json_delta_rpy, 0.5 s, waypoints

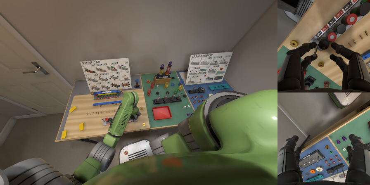R 112 -566 178, 0 0 -100, 68 73 0, 126, tips 18 -74 147, 18 74 147, -18 74 147, -18 -74 147. L 361 -53 76, -1 0 -100, 81 59 -1, 36, tips 19 26 146, 18 -26 147, -18 -25 146, -18 25 147. Base. Camera 99 -23 791, 52 -16 -84, -29 -96 0

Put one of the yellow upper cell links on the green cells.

{"right": {"position": {"x": -0.1, "y": -0.1, "z": 0.0}}, "left": {"position": {"x": 8.1, "y": 37.3, "z": 57.7}, "rotation": {"roll": -0.1, "pitch": -0.1, "yaw": 3.8}, "grip": 0.32, "thumb": {"thumb_x": 0.0, "thumb_y": 2.0, "thumb_z": 0.0}, "index": {"index_x": 0.0, "index_y": -2.0, "index_z": -1.0}, "middle": {"middle_x": 0.0, "middle_y": -3.0, "middle_z": 0.0}, "ring": {"ring_x": 0.0, "ring_y": 3.0, "ring_z": 0.0}}, "base": {"forward": 0.0, "left": 0.1, "turn_left": 0.0}}
